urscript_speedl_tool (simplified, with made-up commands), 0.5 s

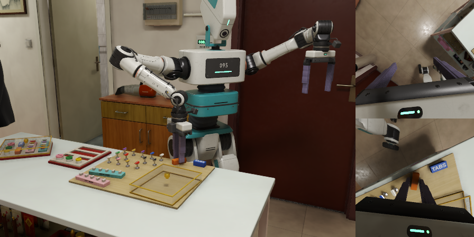R 7 506 1288, 0 100 0, 52 0 -86, 33. L 604 225 1388, 0 100 0, -90 0 -44, 128. Base. Camera 538, 0 25 97, 100 0 0

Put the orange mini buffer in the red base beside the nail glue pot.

right: speedl(in_tool([0.000, 0.000, 0.001, 0.00, 0.00, 0.00]), a=5)
right: rq_move(219)
left: speedl(in_tool([0.000, 0.000, 0.000, 0.00, 0.00, 0.00]), a=5)
left: rq_move(0)
set_base([0.000, 0.000, 0.000])
